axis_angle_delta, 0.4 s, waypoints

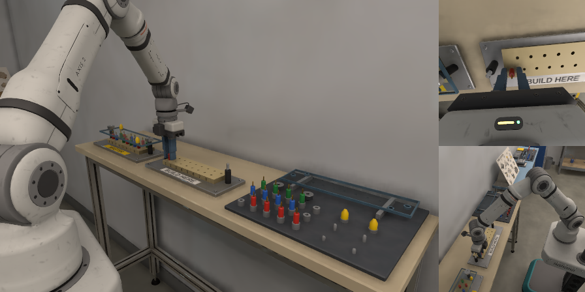R 506 367 42, 1 0 -100, 15 -99 0, 21. Base. Camera 48 -515 373, 58 76 -29, 80 -61 -1

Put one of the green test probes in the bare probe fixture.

position: 0.0 0.0 3.0; rotation: -0.94 0.29 0.16 0.4; gripper: 1.8
base: 0.0 0.0 0.0
